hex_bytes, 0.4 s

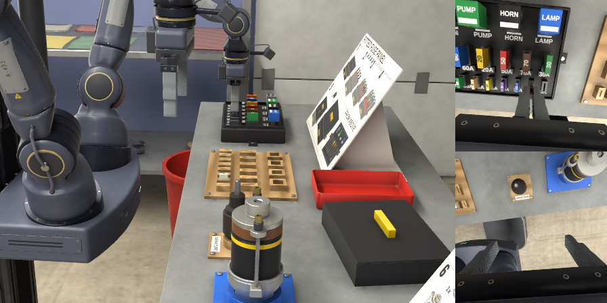R -79 305 1033, 0 100 0, -7 0 -100, 110. L 29 511 1665, 0 100 0, -2 0 -100, 4. Base. Camera 596, 1 36 93, 100 -2 0

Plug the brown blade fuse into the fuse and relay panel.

8008008008008008000008047FD82B800800800FFC800800800
